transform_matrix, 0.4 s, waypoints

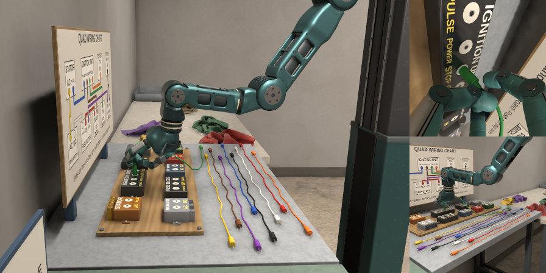R 638 45 956, 66 -31 -68, 62 -29 73, 14, tips 0 14 130, 14 8 152, -14 8 152. Base. Camera 551 1150 1310, -10 -97 -24, -100 9 3
matrix: 0.428 0.616 0.662 0.638 0.904 -0.293 -0.312 0.045 0.002 0.732 -0.681 0.956; gripper: 0.014; thumb: 0.000 0.014 0.130; index: 0.014 0.008 0.152; middle: -0.014 0.008 0.152
base: 0.000 0.000 0.000

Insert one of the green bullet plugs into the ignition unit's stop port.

matrix: 0.428 0.616 0.662 0.604 0.904 -0.293 -0.312 0.060 0.002 0.732 -0.682 0.992; gripper: 0.015; thumb: 0.000 0.014 0.133; index: 0.014 0.008 0.151
base: 0.000 0.000 -0.001
